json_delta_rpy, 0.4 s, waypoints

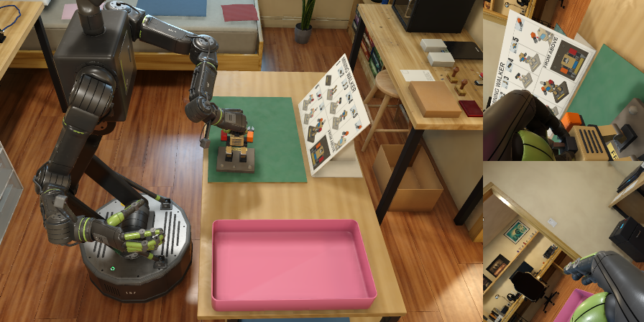R 215 -540 1098, 87 49 4, 49 -87 10, 96, tips 15 -12 123, 21 106 124, 4 106 125, -13 107 122, -28 104 102. L 449 -80 964, 11 50 -86, -99 6 -9, 2, tips 12 -36 123, 16 -62 124, 7 -45 63, -10 -43 56, -22 -42 51. Base. Camera 384 -1183 1963, 6 69 -72, 100 -4 4

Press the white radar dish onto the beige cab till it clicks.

{"right": {"position": {"x": 1.0, "y": 0.4, "z": 0.0}, "rotation": {"roll": -0.1, "pitch": 0.1, "yaw": 0.0}}, "left": {"position": {"x": -0.5, "y": 4.0, "z": -19.6}, "rotation": {"roll": 0.0, "pitch": 0.8, "yaw": 0.7}, "grip": 0.00, "thumb": {"thumb_x": 8.3, "thumb_y": -37.8, "thumb_z": -21.9}, "index": {"index_x": 8.1, "index_y": 38.7, "index_z": -22.9}, "middle": {"middle_x": 0.0, "middle_y": 0.0, "middle_z": -0.1}, "ring": {"ring_x": -0.4, "ring_y": 0.4, "ring_z": -0.5}, "little": {"little_x": 0.7, "little_y": 0.9, "little_z": 0.8}}}
